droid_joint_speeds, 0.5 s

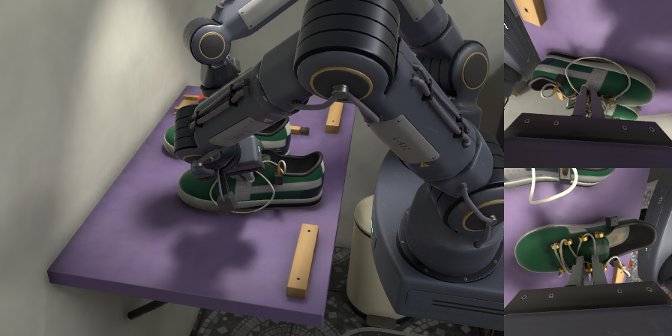R joints -41 50 -14 81 2 74 -65, 418 39 98, -28 0 -96, -96 -11 28, 13. L joints 22 34 26 108 13 48 -84, 410 76 87, -13 -69 -72, 95 11 -28, 5. Torso joints 472. Base. Camera 210 913 645, 18 -82 -54, -98 -22 0

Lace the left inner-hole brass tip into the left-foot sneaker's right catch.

[0.00, 0.00, 0.00, 0.00, 0.00, 0.01, 0.00, 1.00, 0.00, 0.00, 0.00, 0.00, 0.01, 0.00, 0.00, 0.82, 0.000, 0.000, 0.000, 0.000]
